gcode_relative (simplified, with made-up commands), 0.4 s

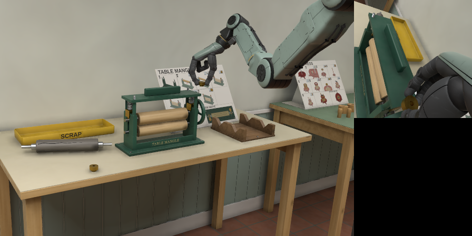R 455 -559 258, 0 1 -100, 100 -8 0, 19, tips 20 38 149, 31 78 150, 7 75 150, -14 52 68. Base. Camera 368 1101 558, 11 -96 -27, -99 -12 5

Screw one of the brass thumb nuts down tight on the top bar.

G91 G1 X49.0 Y-22.4 Z6.2 A0.0 B-0.2 C7.9 S4.6
